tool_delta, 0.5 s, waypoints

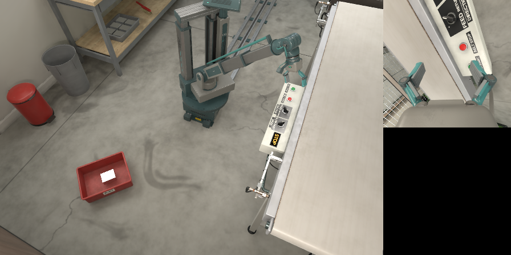R 505 1002 960, 26 89 -38, -51 46 72, 96. Base. Camera 2002, -4 82 57, 100 4 0

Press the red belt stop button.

done
